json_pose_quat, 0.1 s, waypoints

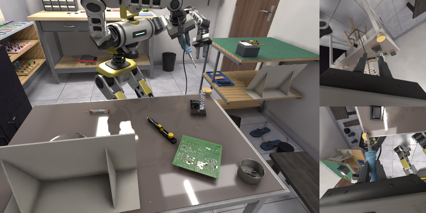R 452 -60 1007, 8 49 -87, -61 -67 -43, 19. L 436 171 892, 34 -62 -71, 90 -1 44, 32. Base. Camera 864 -815 1242, -48 67 -57, 80 60 3
{"right": {"position": [0.452, -0.060, 1.007], "rotation": [0.251, -0.912, 0.322, 0.044], "gripper": 0.019}, "left": {"position": [0.436, 0.171, 0.892], "rotation": [0.376, 0.706, 0.595, -0.078], "gripper": 0.032}, "base": [0.000, 0.000, 0.000]}

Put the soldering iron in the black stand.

{"right": {"position": [0.453, -0.060, 1.007], "rotation": [0.252, -0.914, 0.316, 0.039], "gripper": 0.000}, "left": {"position": [0.437, 0.171, 0.892], "rotation": [0.375, 0.707, 0.595, -0.078]}, "base": [-0.020, 0.000, 0.087]}
